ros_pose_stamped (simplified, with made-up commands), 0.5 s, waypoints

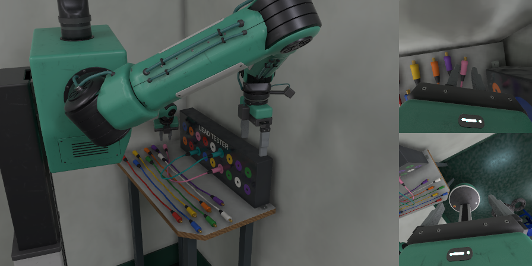R 489 -108 1221, 0 0 -100, 0 -100 0, 110. L 427 718 870, 4 42 -91, 99 -11 0, 30. Base. Camera 20 -1059 1738, 28 86 -42, 95 -31 0
right_pose: {position: {x: 0.4889, y: -0.1077, z: 1.2205}, orientation: {x: 1.000, y: 0.000, z: -0.001, w: 0.001}}
right_gripper: {position: 0.1100}
left_pose: {position: {x: 0.4273, y: 0.7178, z: 0.8696}, orientation: {x: -0.728, y: -0.651, z: -0.158, w: 0.145}}
left_gripper: {position: 0.0295}
base: {forward: 0.0000, left: 0.0000, turn_left: 0.000}

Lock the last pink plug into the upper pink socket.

right_pose: {position: {x: 0.4891, y: -0.1077, z: 1.2204}, orientation: {x: 1.000, y: 0.000, z: -0.001, w: 0.000}}
left_pose: {position: {x: 0.4255, y: 0.7180, z: 0.8153}, orientation: {x: -0.721, y: -0.659, z: -0.155, w: 0.147}}
